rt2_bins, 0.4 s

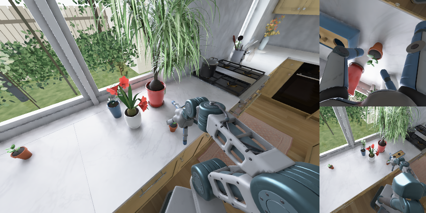R 415 309 1047, 32 32 -89, -70 72 0, 69, tips 0 -44 158, 124 0 139, 0 44 158, -124 0 138. Base. Head 30 43. Camera 11 204 1556, 63 36 -69, 50 -87 0

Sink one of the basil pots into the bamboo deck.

0 123 133 126 128 128 127 144 128 128 128 128 128 128 128 128 128 128 128 128 128 128 128 128 128
